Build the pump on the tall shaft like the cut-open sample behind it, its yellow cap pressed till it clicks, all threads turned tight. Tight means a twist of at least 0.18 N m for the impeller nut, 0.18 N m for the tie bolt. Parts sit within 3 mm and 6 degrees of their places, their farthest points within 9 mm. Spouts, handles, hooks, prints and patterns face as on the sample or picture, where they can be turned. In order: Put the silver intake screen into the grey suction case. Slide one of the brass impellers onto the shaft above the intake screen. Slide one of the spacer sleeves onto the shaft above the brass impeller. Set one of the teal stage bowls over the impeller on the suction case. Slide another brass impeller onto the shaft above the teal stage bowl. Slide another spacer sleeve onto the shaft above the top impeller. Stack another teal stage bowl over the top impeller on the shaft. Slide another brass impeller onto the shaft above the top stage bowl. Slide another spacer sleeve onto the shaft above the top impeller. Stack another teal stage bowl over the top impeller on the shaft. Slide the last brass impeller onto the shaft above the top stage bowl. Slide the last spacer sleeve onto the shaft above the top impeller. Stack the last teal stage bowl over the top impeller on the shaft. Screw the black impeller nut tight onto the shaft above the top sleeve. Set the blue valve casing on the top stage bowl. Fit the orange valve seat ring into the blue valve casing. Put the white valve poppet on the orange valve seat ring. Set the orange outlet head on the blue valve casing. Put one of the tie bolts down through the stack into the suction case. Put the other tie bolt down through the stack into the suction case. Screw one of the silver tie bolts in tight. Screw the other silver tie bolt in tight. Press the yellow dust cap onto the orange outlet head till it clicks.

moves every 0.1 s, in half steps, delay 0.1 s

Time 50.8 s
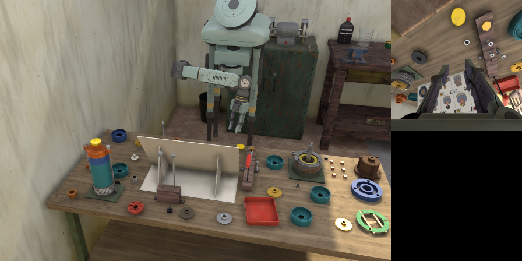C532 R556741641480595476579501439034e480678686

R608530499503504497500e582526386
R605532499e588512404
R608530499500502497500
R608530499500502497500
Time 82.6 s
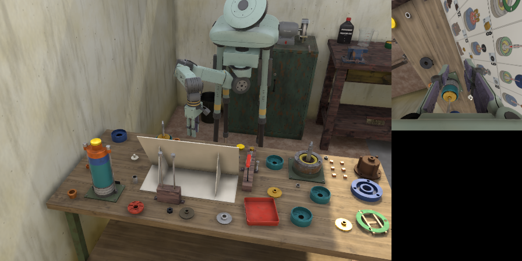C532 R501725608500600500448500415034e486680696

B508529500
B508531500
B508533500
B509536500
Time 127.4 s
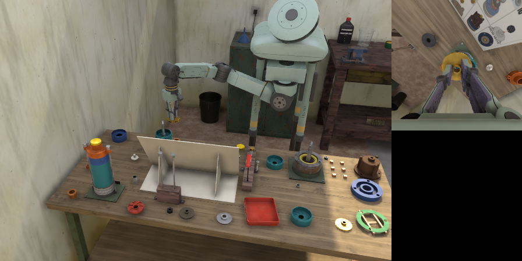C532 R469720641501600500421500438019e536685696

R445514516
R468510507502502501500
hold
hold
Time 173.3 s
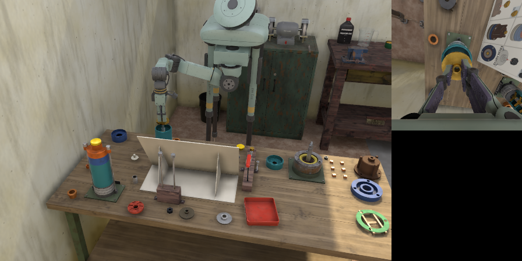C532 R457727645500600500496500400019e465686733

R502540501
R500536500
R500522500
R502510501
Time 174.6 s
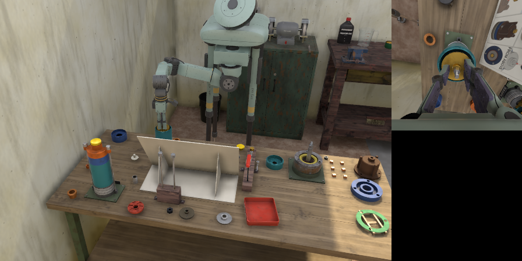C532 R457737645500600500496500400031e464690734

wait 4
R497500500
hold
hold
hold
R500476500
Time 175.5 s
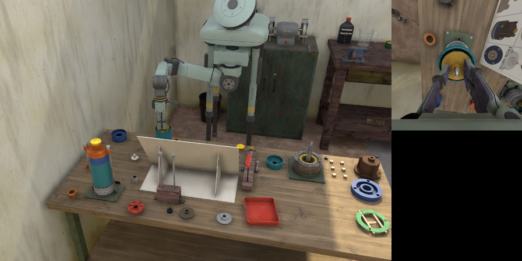C532 R457737645500600500496500400031e464690734

R502450501
R503422500
R510412498
R539428494500496500500
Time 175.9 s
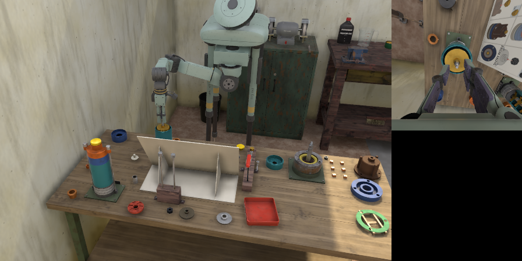C532 R457724645500600500496500400031e465686733

R570460491500492500503
R587502489500490500500
R591534487501492498500
R594550487501492498500
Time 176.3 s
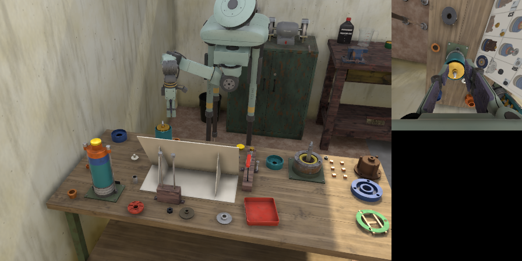C532 R475720643500600500502500400034e467681730

R593550489500490500500
R593550489500490500500
R591548487500492497500
R593550489500490497500
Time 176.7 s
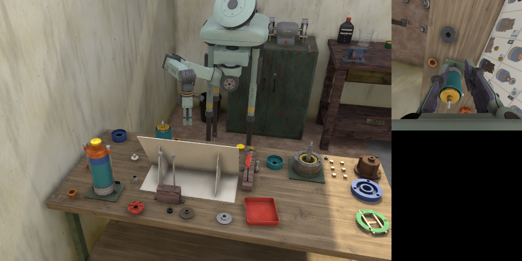C532 R495731641499600500509500400034e466683725

R593548489501490498500
R594548487500490500500
R594550487498492499500
R590548489498492499500
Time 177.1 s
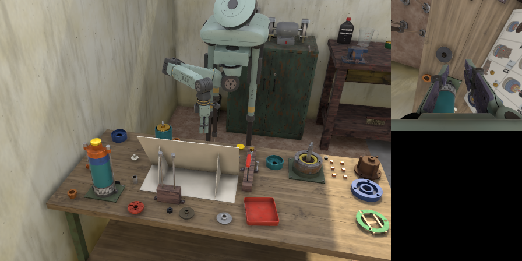C532 R513741639499600500515500401034e466685717

R590548489501490498500
R591548487501490498500e516504428
R591548487498492499500
R593546489498492499500
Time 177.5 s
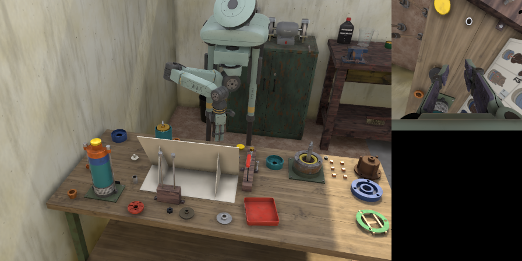C532 R536753636499600500523501403034e470686697

R590546489498490499500
R590548489498490499500
R586548488498492499500
R559544492500494500500
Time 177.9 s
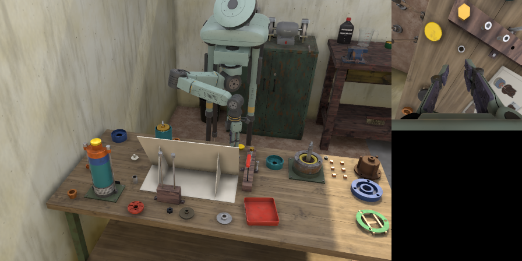C532 R554762635500600500529500404034e476689684

R531540497
R508524499
hold
hold
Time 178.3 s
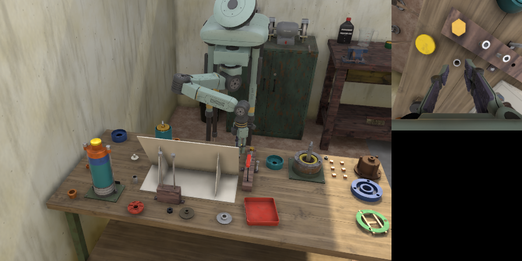C532 R560769634499600500530500405034e481692675

hold
R500516500
R500532500
R500542500
R498540499
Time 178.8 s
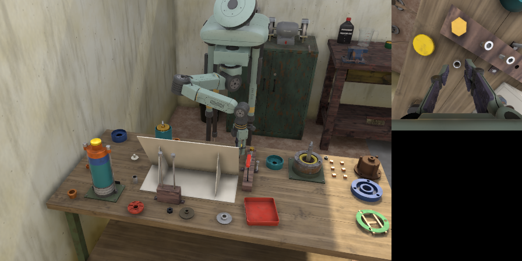C532 R560772634500600500531500405034e481694674

R500530497
R500520500
R500510500
hold
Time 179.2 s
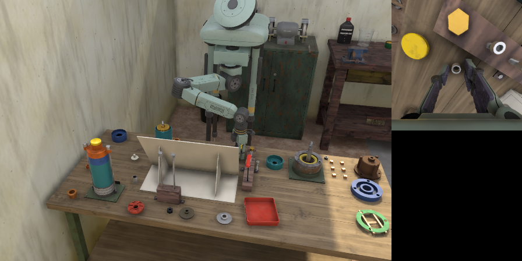C532 R560779633500600500531500405034e481697673

hold
R500498500500500500482
hold
hold
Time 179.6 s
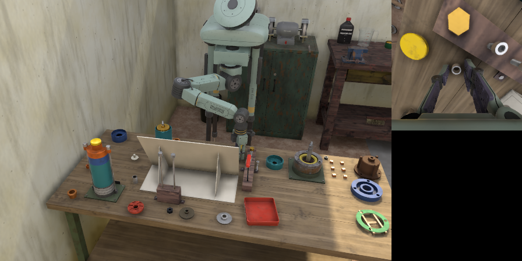C532 R560780633500600500531500405030e481698673

hold
hold
hold
R500500500500500500496
hold
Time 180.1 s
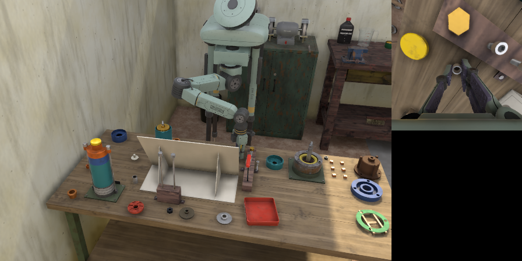C532 R560780634500600500531500405018e481698673

hold
hold
hold
R493480502
R480458502
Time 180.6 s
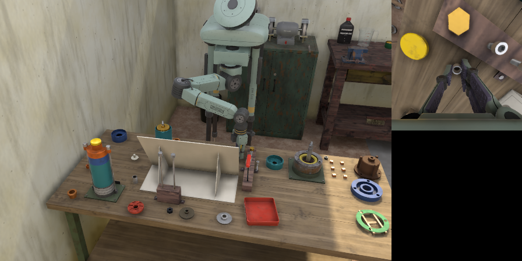C532 R560780634500600500531500405018e481698673

R454444506
R429440511
R413440511
R409444513
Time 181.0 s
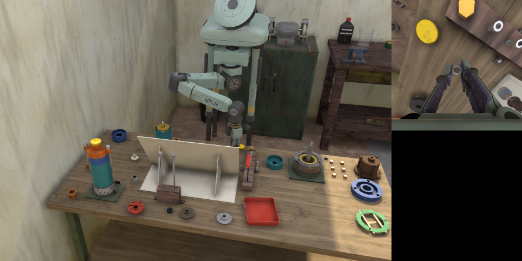C532 R550768635500600500531500405018e476691684

R406446513
R405446512
R405448512
R405448512
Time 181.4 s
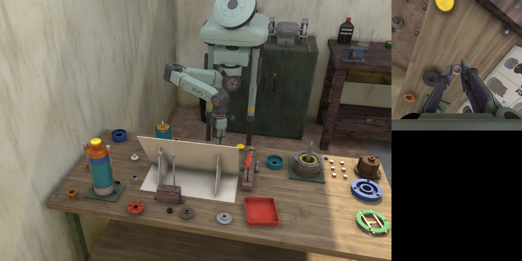C532 R530756637500600500531500405018e468687703

R402446512
R402448512
R403448513
R405450512
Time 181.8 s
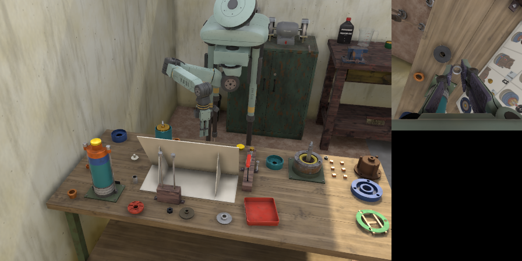C532 R508744639500600500531500405018e466685719

R405452512
R405452512500500500500
R403452513
R403456513
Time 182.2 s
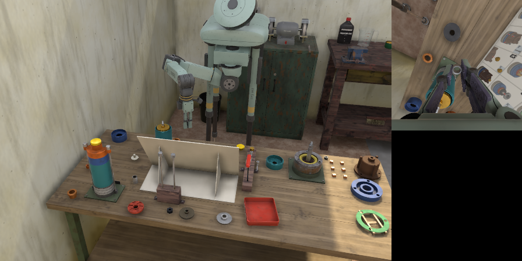C532 R487733642500600500531500405018e466684729

R402462512
R402470512
R420486509
R442500507
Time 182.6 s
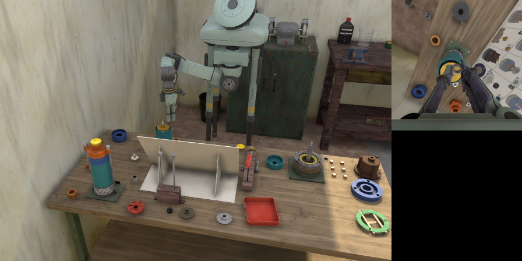C532 R465724644501600500531500405018e466683733

R469504503
R492502501
hold
hold
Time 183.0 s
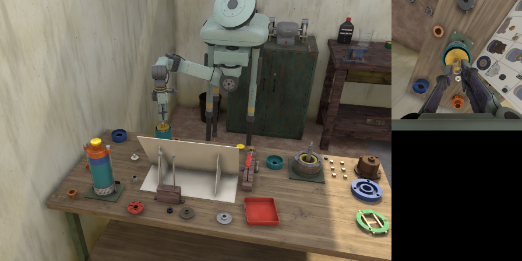C532 R457724645500600500531500405018e466684733

hold
R500514500
R498528499
R498534499
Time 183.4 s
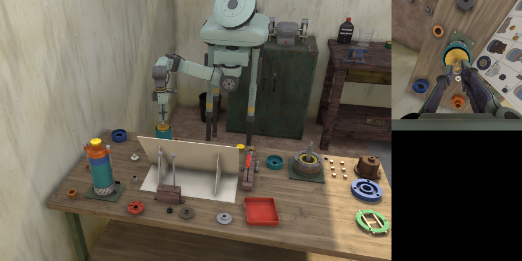C532 R457725645500600500531500405018e466685733

R500532500
R502528501
R500522500
R500512500
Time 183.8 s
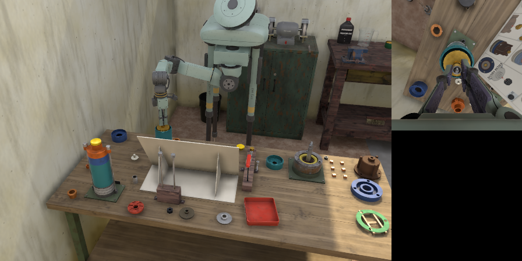C532 R457732645500600500531500405018e465688734

R500504500
hold
hold
R500502500500500500513
hold
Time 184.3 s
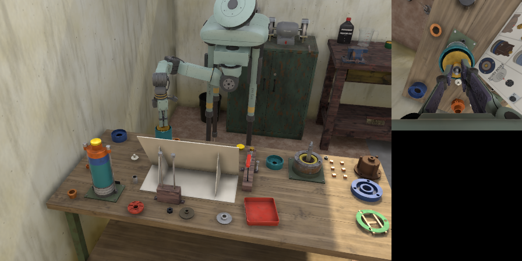C532 R457734645500600500531500405018e464689734

hold
hold
hold
R500500500
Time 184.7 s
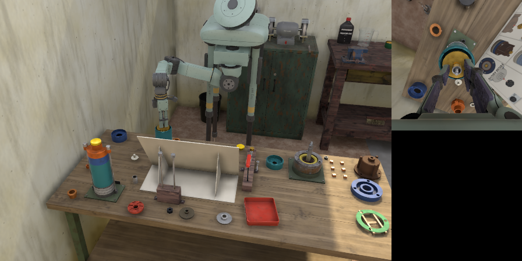C532 R457734645500600500531500405031e464689734

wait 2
R497472500
R498444499500498500500
R510440498500496500500
R521456497501496498500
